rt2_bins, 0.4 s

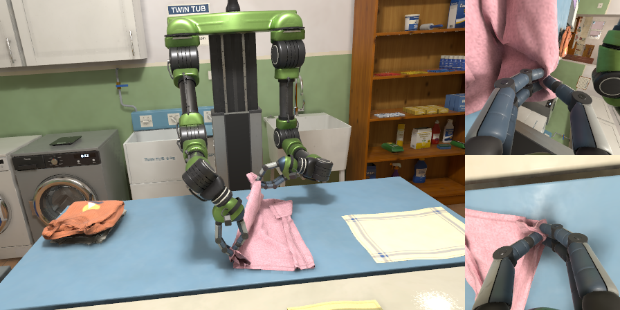R 716 -103 908, 15 1 -99, 1 -100 -1, 0, tips 0 -8 144, 12 4 146, -12 4 146. L 398 36 976, 1 -91 -41, 0 -41 91, 0, tips 0 9 145, 12 -6 146, -12 -5 146. Base. Camera 1541 -138 1458, -95 6 -31, 8 99 -6

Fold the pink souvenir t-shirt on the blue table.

0 128 121 115 127 129 127 255 128 128 128 128 128 128 128 128 128 128 128 128 128 128 128 255 128 128 128 128 128 128 128 128 128 128 128 128
